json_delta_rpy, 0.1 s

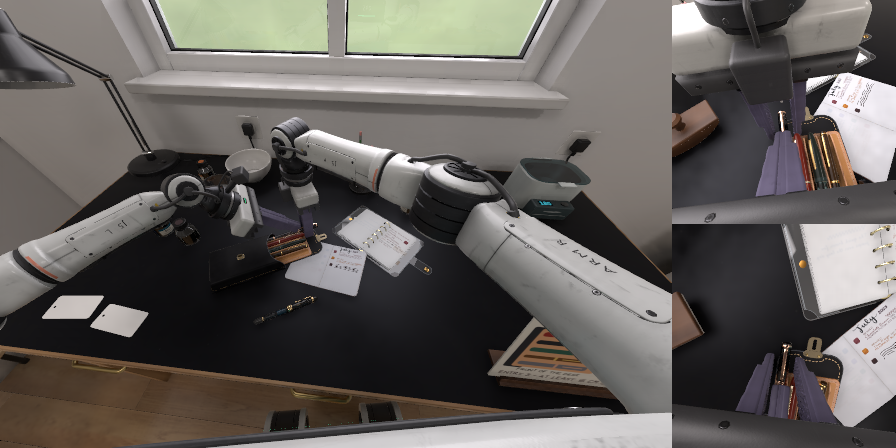R 558 48 18, 1 -1 -100, -95 -32 0, 29. L 548 79 37, 24 -67 -70, -95 -33 0, 0. Base. Camera 148 -5 483, 67 -4 -74, -7 -100 0

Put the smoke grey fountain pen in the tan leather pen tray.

{"right": {"grip": 0.00}}
